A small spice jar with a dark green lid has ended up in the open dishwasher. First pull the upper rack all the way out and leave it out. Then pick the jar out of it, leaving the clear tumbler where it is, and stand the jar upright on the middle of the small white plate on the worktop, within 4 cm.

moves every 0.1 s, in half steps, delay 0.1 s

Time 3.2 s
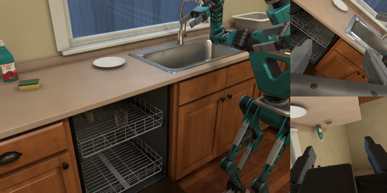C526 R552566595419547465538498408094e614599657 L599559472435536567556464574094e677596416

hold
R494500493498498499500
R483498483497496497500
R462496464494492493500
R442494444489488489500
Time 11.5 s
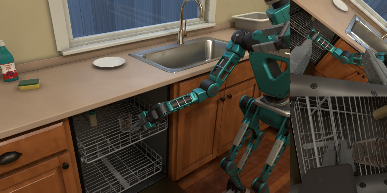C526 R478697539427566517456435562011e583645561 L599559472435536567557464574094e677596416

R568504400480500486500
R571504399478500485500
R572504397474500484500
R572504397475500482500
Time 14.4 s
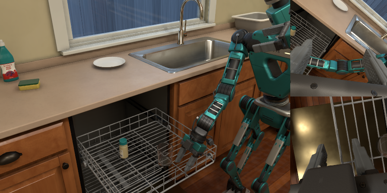C526 R535691464454586477443491582054e598642539 L599559472435536567557464574094e677596416

R475434561491506512500
R445452571491508514500
R424474571487508517500
R413488570487508518500
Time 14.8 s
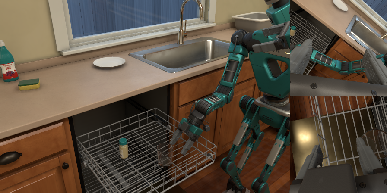C526 R528678477445579473448493585066e600650550 L599559472435536567557464574094e677596416

R412490569487510518500
R412490569487510518500
R412490567487510518500
R414492568487508518500
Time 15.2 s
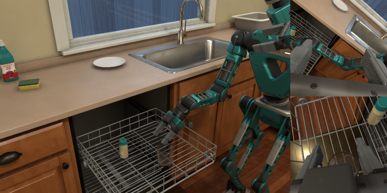C526 R508676493433568470455495589066e595653561 L599559472435536567556464574094e677596416

R415492570487508518500
R416494569488508515500
R420494564489506513500
R434492554492504510500
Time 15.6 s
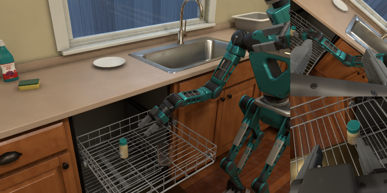C526 R489675508423556468461499592066e590652570 L599559472435536567556464574094e677596416

R456494537496504505500
R478498519499502504500
R491500507
hold
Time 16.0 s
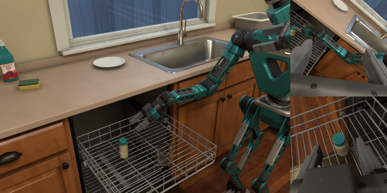C526 R481674515421551468462500593066e585650574 L599559472435536567556464574094e677596416

hold
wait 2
R502502501
R502510501e496510505 L500510500e500510500
R500526500e496526505 L500526500e500528500
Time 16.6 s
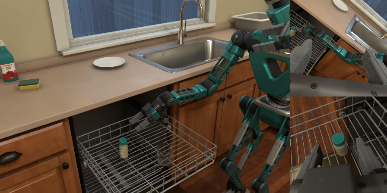C526 R481674515420551468462500593066e585650574 L599559472435536567557464574094e677596416

R498540499e497538501 L500542500e500540500
R500548500e500542500 L500548500e503546499
R500548500e501542498 L500548500e504546500
R500544500e500540500 L500542500e502542501
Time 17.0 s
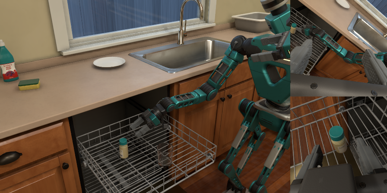C526 R481683515420551468462500593066e585657575 L599569472435536567557464574094e677604416

R500530500e497538501 L500530500e496534500
Re497524501 L500512500e494516500
hold
hold
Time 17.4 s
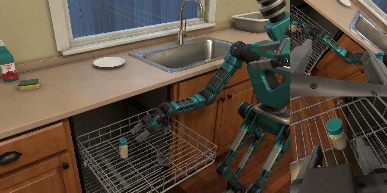C526 R480689515420551468462500593066e585665575 L599574472435536567556464574094e677612416

L500502500
hold
R498502499
R491506495
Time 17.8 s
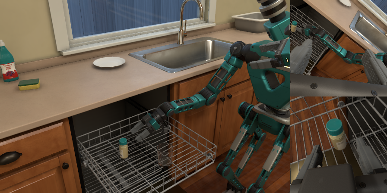C526 R480689515420551468462500593066e585665575 L599574472435536567557464574094e677611416

R482512487
R467520479
R454526474
R453526478
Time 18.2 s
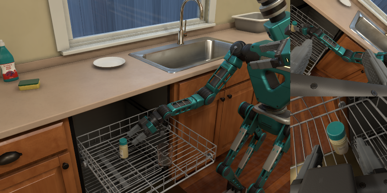C526 R475692512420551468462500593066e581662571 L599574472435536567556464574094e677611416

R458522482
R466518487
R474514490500500500469
R481510493
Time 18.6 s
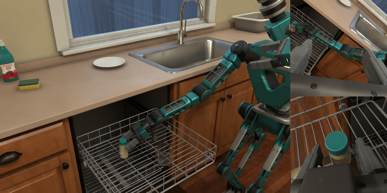C526 R466697508420551468462500593066e573652562 L599574472435536567556464574094e677611416

R489504496
R496502499
hold
hold
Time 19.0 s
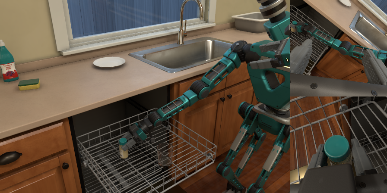C526 R464698507420551468462500593043e569646557 L599574472435536567556464574094e677611416

hold
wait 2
R500492500
R500482500
R498460499500500500500
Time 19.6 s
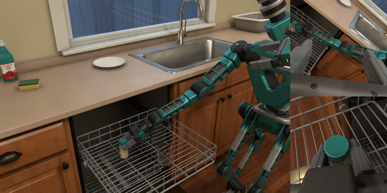C526 R464698507421552468462500593043e570646558 L599574472435536567556464574094e677611416

R501444498
R503428493
R506418485
R512420468
